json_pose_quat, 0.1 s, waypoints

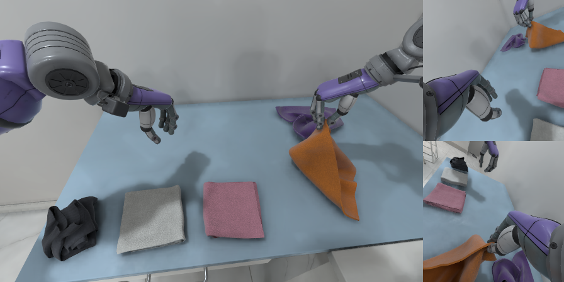R 500 -325 972, -5 -7 -100, 49 87 -8, 0, tips 14 37 126, 21 51 126, 6 48 126, -13 47 122. L 492 75 982, 0 0 -100, -77 64 0, 24, tips 15 -28 125, 21 -66 126, 4 -67 125, -13 -67 121. Base. Head -6 46. Camera 180 -8 1270, 69 -7 -72, -10 -100 0
{"right": {"position": [0.500, -0.325, 0.972], "rotation": [0.013, -0.256, -0.966, 0.040], "gripper": 0.000, "thumb": [0.014, 0.037, 0.126], "index": [0.021, 0.051, 0.126], "middle": [0.006, 0.048, 0.126], "ring": [-0.013, 0.047, 0.122]}, "left": {"position": [0.492, 0.075, 0.982], "rotation": [0.001, 0.422, -0.907, 0.000], "gripper": 0.024, "thumb": [0.015, -0.028, 0.125], "index": [0.021, -0.066, 0.126], "middle": [0.004, -0.067, 0.125], "ring": [-0.013, -0.067, 0.121]}, "base": [0.000, 0.000, 0.000], "head": [-0.098, 0.801]}

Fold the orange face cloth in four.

{"right": {"position": [0.500, -0.316, 0.972], "thumb": [0.019, 0.075, 0.107], "index": [0.019, 0.029, 0.116], "middle": [0.005, 0.037, 0.120]}, "left": {"position": [0.493, 0.079, 0.982], "rotation": [0.001, 0.424, -0.906, 0.000], "gripper": 0.023, "middle": [0.004, -0.066, 0.125]}, "base": [-0.001, 0.000, 0.000], "head": [-0.100, 0.801]}
